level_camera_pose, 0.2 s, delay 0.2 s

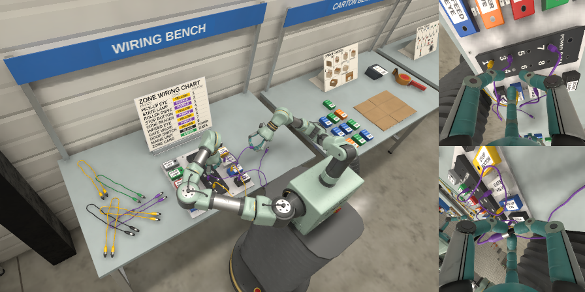R 294 1183 961, -52 77 -37, 81 32 -49, 13, tips 0 -16 132, 11 6 132, -13 7 132. L 59 1179 815, 5 100 4, -74 1 67, 29, tips 0 23 147, 19 -11 146, -19 -11 146. Base. Camera 1332, 7 77 63, 100 -9 0
R574796490448577463581532451013t500500500i500500500m500500500 L515795454505600504426501567029t500500500i500500500m500500500 B500500500

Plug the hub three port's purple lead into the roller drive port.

R574796490448577463581532451000t500506497i498499498m508492493 L532785464532592523479483596034t500502500i502499501m498499500
